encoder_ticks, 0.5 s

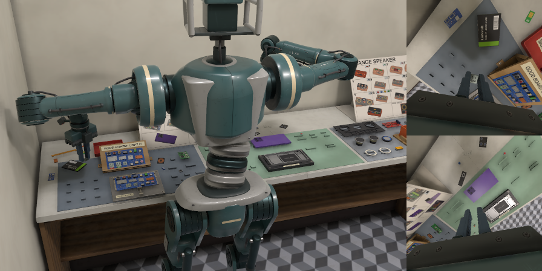R joints 80 72 -76 114 -91 95 -108, 401 -329 241, 1 1 -100, -49 -87 -1, 15. L joints 56 87 -81 113 78 -68 64, 336 424 93, 0 0 -100, 58 -82 0, 17. Torso joints 465. Base. Camera -1133 382 953, 84 -24 -48, -27 -96 1
2957,2862,1185,3350,1012,3128,820,15,2690,3032,1122,3331,2933,1272,2774,17,465,0,0,2048

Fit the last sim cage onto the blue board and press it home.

2957,2862,1185,3350,1012,3128,820,15,2613,3049,1071,3541,2767,1311,2764,15,465,0,0,2048
